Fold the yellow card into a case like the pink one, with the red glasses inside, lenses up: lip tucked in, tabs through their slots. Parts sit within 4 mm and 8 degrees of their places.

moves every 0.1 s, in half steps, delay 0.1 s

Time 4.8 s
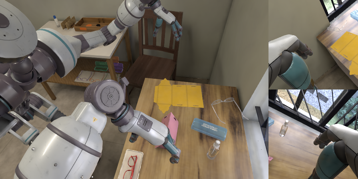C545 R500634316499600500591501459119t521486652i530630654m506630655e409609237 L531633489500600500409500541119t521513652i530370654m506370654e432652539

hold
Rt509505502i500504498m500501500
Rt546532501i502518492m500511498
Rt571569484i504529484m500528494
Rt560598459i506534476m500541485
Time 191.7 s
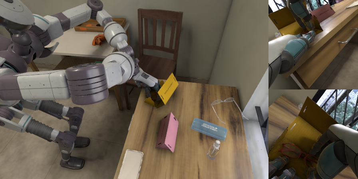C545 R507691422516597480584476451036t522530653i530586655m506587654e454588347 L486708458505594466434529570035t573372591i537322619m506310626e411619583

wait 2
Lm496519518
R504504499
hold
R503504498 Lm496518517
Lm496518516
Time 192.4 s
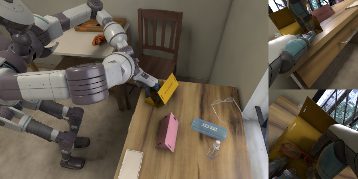C545 R507691421516597480584476451036t522530653i530586655m506587654e454588347 L486708458505594466434529570035t573372591i537322619m506310626e411619583

hold
Lm496518515
Rt500503500i500498500m500499500 Lm496519517
Rt501500500i500500501m500499500
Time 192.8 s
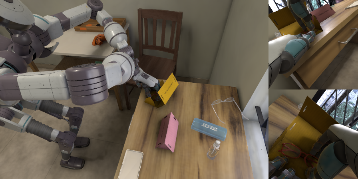C545 R507691421516597480584476451036t522530653i530586655m506587654e454588347 L486708458505594466434529570035t573372591i537322619m506310625e411619583

Rt500499500i500501500m500501500 Lm496520518
hold
Rt500499500i500501500m500502500
Rt500499500i500502500m500502500
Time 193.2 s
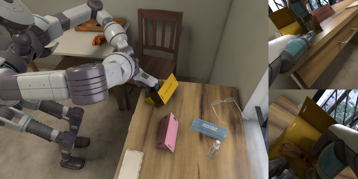C545 R507691421516597480584476451039t522528654i530587655m506588654e454588347 L486708458505594466434529570035t573372591i537322619m506310625e411619582

Rt500495500i500505500m500505500 Lm496521518
Lm496521519
Rm500502500 Lm496521519
Lm496521519
hold
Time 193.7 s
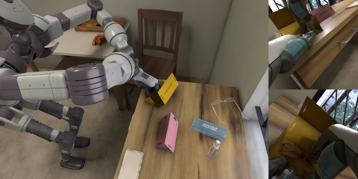C545 R507691421516597480584476451048t522524654i530592655m506592654e454588347 L486708458505594466434529570035t573372591i537322619m506311625e411619582

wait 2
Lm496521520
R503500500
R503494500 Lm496521519
R503480500t500498500i500502500m500502500
R501464502e492470493
R496450505e492464499
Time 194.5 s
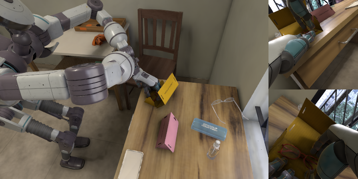C545 R507689421516597480584476451049t522523654i530592655m506593654e454587347 L486708458505594466434529570035t573372591i537322619m506311626e411619583

R489440511t500496500i500504500m500504500e489458496 L496524498m496520518
R483434518t500498500i500502500m500502500e490462500
R480432523t500496500i500504500m500504500e490458503
R482426526507502502500t500499500i500501500m500501500e487458500
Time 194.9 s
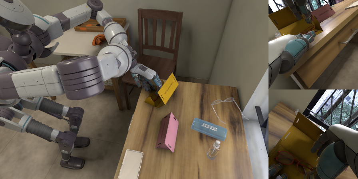C545 R505677423516597481584476451056t521520654i530596655m506596655e452579346 L486708458505594466434529570035t573372591i537322619m506311626e411619583

R482426526519504505500t500496500i500504500m500504500e483466478
R491430522524506512500t500498500i500502500m500501500e482480461 Lm496519517
R508438514522504519500t500495500i500505500m500504500e485488464
R514456509515500519500t500493500i500507500m500507500e489492476
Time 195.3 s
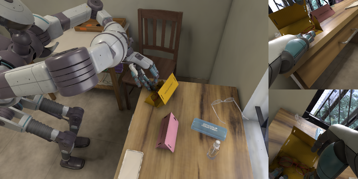C545 R501661429512599490583485447062t521517654i530599655m506600655e448572342 L486708458505594466434529570035t573372591i537322619m506311626e411619582

R512480503t500490500i500509500m500510500 Lm497519517
Ri500507500
R503504500
hold
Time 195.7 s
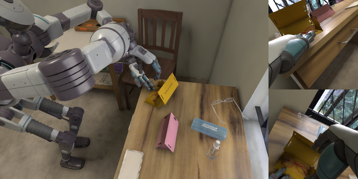C545 R502655430504600497584495446081t521507654i530609655m506609655e447571339 L486708458505594466434529570035t573372591i537322619m506311626e411619583

R518500497502500503500t500496500i500504500m500504500
R545494493507500510500
R570492479511500517500t500496500i500504500m500504500e498514481
R581494461512500519500t500496500i500503500m500504500
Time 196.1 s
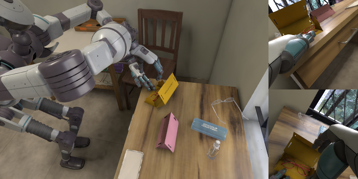C545 R505654430501600499584498446089t521503654i530613655m506613655e447573338 L486708458505594466434529570035t573372591i537322619m506311626e411619582

R579506452512502519500t500495500i500504500m500505500 Lm497519518
R570528454513502517500t500496500i500505500m500505500
R558550463512500516500t500496500i500504499m500504500e505546481
R543564474510500513500t500496500i500504499m500504500e506542488
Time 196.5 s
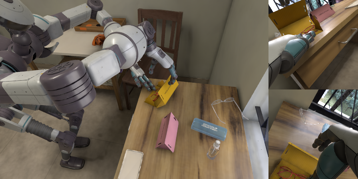C545 R520655422487599507583515446100t521498654i530618655m506618655e447579333 L486708458505594466434528570035t573372591i537322619m506310626e411619583

R526572485507500510500t501496500i500504500m500504500e509544496
R516574491506500508500t501496500i500505500m500505500e508544497
R509570496505500506500e506538498
R503564500505500506500t500496499i500504499m500505500 Le525494483
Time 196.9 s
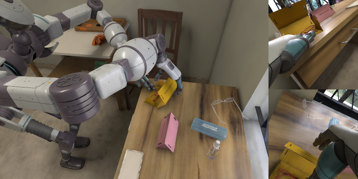C545 R525669418479597513581525447111t522492654i530624655m505624655e449588332 L486708458505594466434529570035t573372591i537322619m506310626e411619583

R498554504506500508500 L498522497
R492548506509500511500
R492524509507500510500e500514497 Lm497519517
R486514508507500510500e501502502 Lm497519517
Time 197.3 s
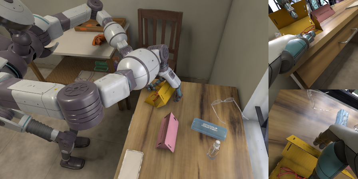C545 R524680419473595517579532448119t521489653i530628654m505628655e450596332 L486708458505594466434529570035t573372591i537322619m506310626e411619583

R487506510505500506500e501500502
Re501502502
hold
hold
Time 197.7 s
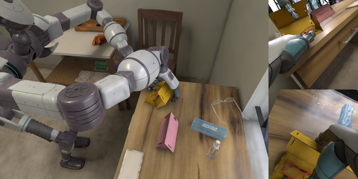C545 R522681421468593520578537450119t521489653i530628654m505628655e450597332 L486708458505594466434528570035t573372591i537322619m506310626e411619583

hold
hold
R495494504501500504500
R489486509503500508500 Lm496518517
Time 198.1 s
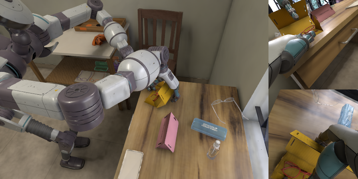C545 R522681421468593520578538450119t521489653i530628654m505628655e450596332 L486708458505594466434528570035t573372591i537322619m507311626e411619582

R487482510 L496524498
R489486509
R487490510499500498500
R486492511496500495500
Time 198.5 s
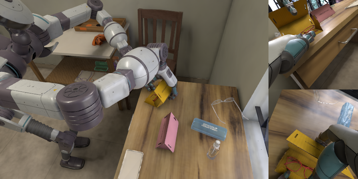C545 R518677423466592522577540450119t521489653i530628654m505628655e450595331 L486708458505594466434528570035t573372591i537322619m506310625e411619582

R484494512495500494500
R483494513496500491500
R483498513494500489500
R481500515493500490500
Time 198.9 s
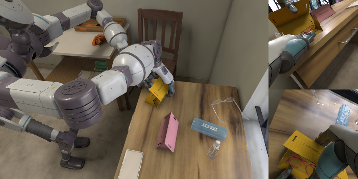C545 R515676425472594519579534449119t521489653i530628654m505628655e450593331 L486708458505594466434528570035t573372591i537322619m506310625e411619582

R479502516493500490500 Lm497519518
R481502515494500492500e501482512 Le525490486
R480504513493500490500
R478504514493500490500 Lm497520518
